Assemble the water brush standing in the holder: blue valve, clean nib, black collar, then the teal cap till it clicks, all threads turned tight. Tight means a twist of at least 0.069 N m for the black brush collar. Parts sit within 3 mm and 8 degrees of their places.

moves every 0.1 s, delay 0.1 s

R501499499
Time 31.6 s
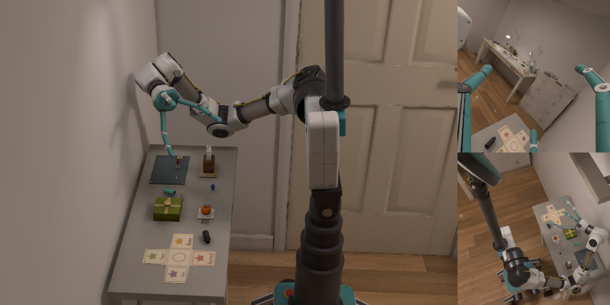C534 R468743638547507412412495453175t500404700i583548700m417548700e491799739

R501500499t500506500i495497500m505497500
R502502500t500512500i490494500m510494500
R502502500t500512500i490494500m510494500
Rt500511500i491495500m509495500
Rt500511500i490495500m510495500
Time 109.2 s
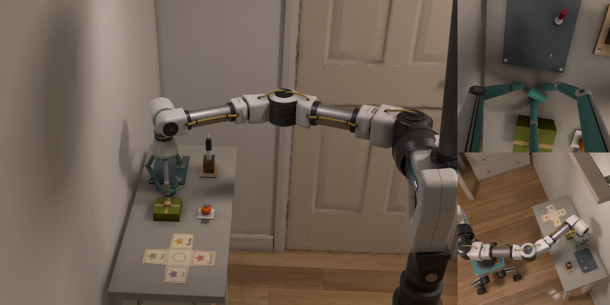C534 R446824672500600500591500459035t500471700i519511699m481511700e540749676

Ri497498500m504498499
Ri496498500m504498499
Ri496498500m504498500
Ri496498499
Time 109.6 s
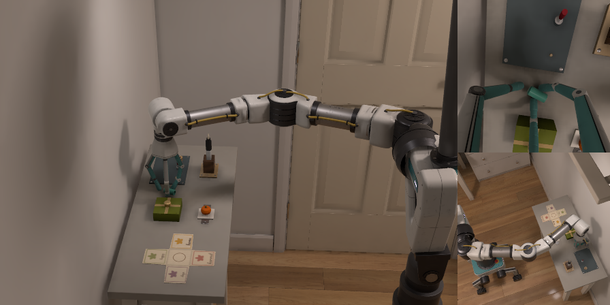C534 R446824672500600500591500459029t500471700i515509700m486508700e540749676

Ri495497499m504498500
Ri494497498m505498499
Ri494498498m506498498
Ri493499498m506499498
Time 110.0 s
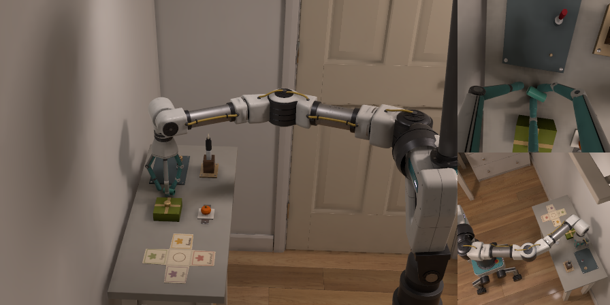C534 R446824672500600500591500459027t500471700i514507700m486507701e540749676

Ri492501498m507500498
Rm507501498
hold
R502493499501500500500
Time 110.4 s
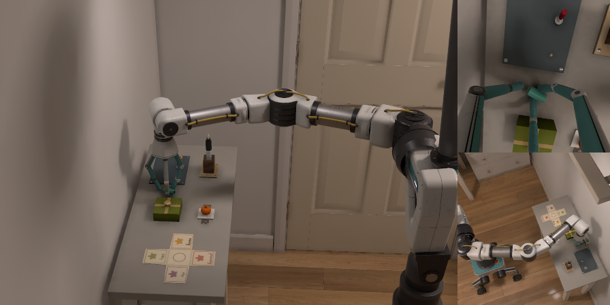C534 R446824672500600500591500459027t500471700i513508700m486508700e540749676

R503484499501500501500
R505471500503500505500e508486518
R509460502505500510500
R512452503508500517500
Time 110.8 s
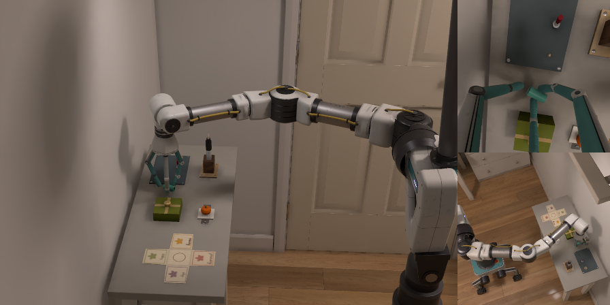C534 R446819673497600502591503459027t500471700i513508700m486508700e541747679

R515447504510501523500
R517446503512501528500
R518448503513500530500
R519451502514500531500
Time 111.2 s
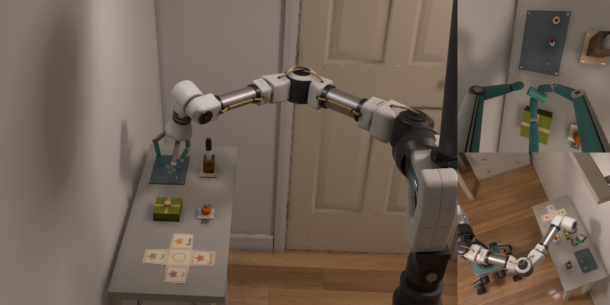C534 R449802676471595514586532461027t500471700i513508700m486508700e553741697

R520455503514500531500e542501538
R521459506513500531500e543504535
R524464510513500531500
R528470515514500531500
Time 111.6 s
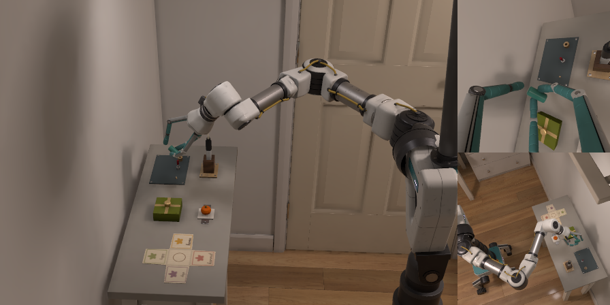C534 R453786679441575528568566468027t500471700i513508700m486508700e568741711

R533478519514500531500
R537486524514500531500
R541494528514500531500
R544500531514500531500
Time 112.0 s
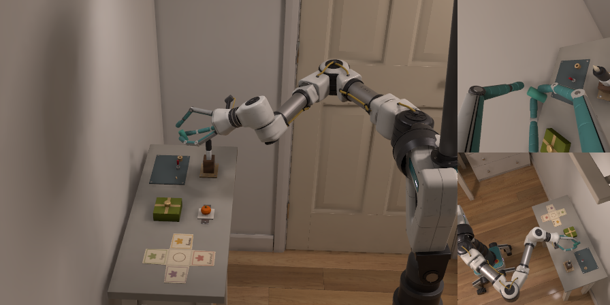C534 R462777687419545538540589480027t500471700i513508700m486508700e583746721

R545504533514500530500
R544506532512500526500
R538509527510499521500
R528511519507499514500
